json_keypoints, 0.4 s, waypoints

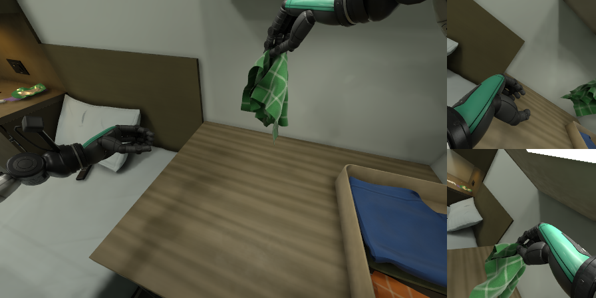R 569 -112 1196, 40 28 -87, 79 39 48, 0, tips 19 52 120, 24 62 127, 4 47 121, -12 49 122, -27 50 109. L 519 202 997, 15 -95 -27, -99 -14 -4, 34, tips 14 -22 124, 21 -71 125, 4 -71 125, -13 -72 122, -27 -74 109. Base. Head 0 32. Camera 154 0 1284, 76 0 -65, 0 -100 0
{"right": {"points": [521.3, -145.1, 1300.3, 561.6, -115.4, 1190.7, 577.3, -107.7, 1200.4], "thumb": [19.2, 51.9, 119.6], "index": [24.2, 61.9, 127.4], "middle": [4.1, 46.8, 121.5], "ring": [-12.3, 48.9, 121.6], "little": [-27.3, 50.3, 109.3]}, "left": {"points": [501.1, 316.2, 1030.3, 491.9, 198.4, 996.3, 545.4, 205.9, 998.7], "thumb": [14.5, -22.4, 124.3], "index": [21.5, -71.4, 125.2], "middle": [3.6, -71.5, 125.3], "ring": [-12.9, -71.8, 122.0], "little": [-27.3, -73.8, 109.1]}, "base": [0.0, 0.0, 0.000], "head": [0.000, 0.559]}

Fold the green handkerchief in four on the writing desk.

{"right": {"points": [501.3, -78.7, 1306.9, 538.1, -42.6, 1198.1, 552.7, -33.1, 1208.0], "thumb": [20.1, 74.3, 105.8], "index": [19.5, 34.5, 116.0], "middle": [4.3, 45.0, 120.4], "ring": [-12.3, 48.8, 121.6], "little": [-27.4, 51.2, 109.3]}, "left": {"points": [500.2, 312.4, 1031.8, 495.8, 192.3, 1005.6, 549.1, 202.6, 1005.6], "thumb": [14.7, -22.9, 124.4], "index": [21.4, -71.5, 125.1], "middle": [3.7, -71.5, 125.2], "ring": [-12.9, -71.9, 121.9], "little": [-27.4, -73.9, 109.1]}, "base": [0.4, -0.1, 0.001]}
